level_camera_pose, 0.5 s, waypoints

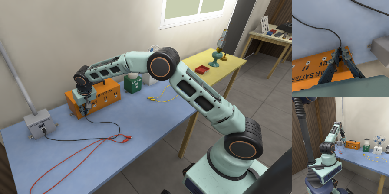R -305 615 640, -24 95 22, -73 -2 -69, 11. Base. Camera 680, 3 61 79, 100 -6 0
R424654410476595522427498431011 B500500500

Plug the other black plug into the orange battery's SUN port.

R420653414473593525427497431000
